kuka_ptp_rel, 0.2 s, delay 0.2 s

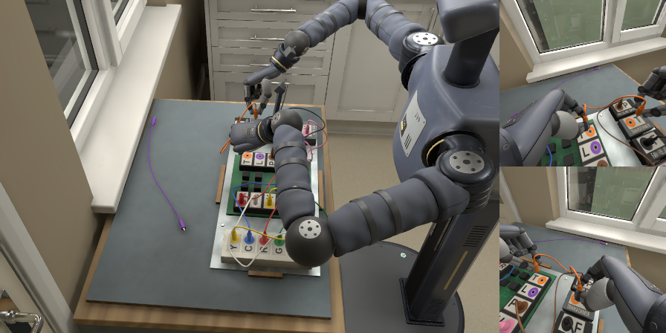R joints 85 72 -90 124 67 -43 71, 507 -191 114, 2 51 -86, 100 -1 1, 0, tips 15 35 124, 16 55 125, 6 45 63, -10 42 56, -22 42 51. L joints 81 28 -84 113 46 -66 101, 522 -56 114, -1 -51 -86, -100 1 0, 0, tips 14 -40 124, 15 -62 127, 7 -45 63, -10 -43 56, -22 -42 51. Torso joints 626. Base. Camera 445 889 977, 5 -70 -71, -100 -8 1

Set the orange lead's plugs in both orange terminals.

R: PTP_REL {A1 -0.78, A2 -0.23, A3 -0.18, A4 0.05, A5 -1.34, A6 0.44, A7 0.80}
R: GRIP(0.0)
L: PTP_REL {A1 -0.59, A2 -0.15, A3 -0.25, A4 0.06, A5 -0.88, A6 0.08, A7 0.35}
